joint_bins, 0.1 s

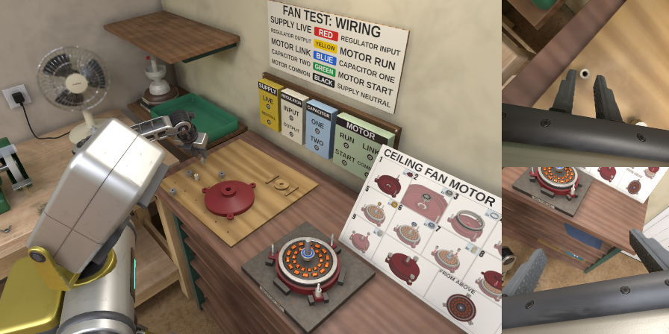R joints 102 114 -50 144 -52 68 -26, 269 -259 263, 66 46 -59, 74 -52 42, 110. L joints 102 109 -96 103 -112 81 53, 303 634 56, 22 36 -91, 85 -53 0, 24. Torso joints 360. Base. Camera 267 -515 831, 15 78 -60, 97 -24 -7

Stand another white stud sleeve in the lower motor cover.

128 128 128 128 128 128 128 255 127 127 126 126 128 124 128 56 128 128 128 128
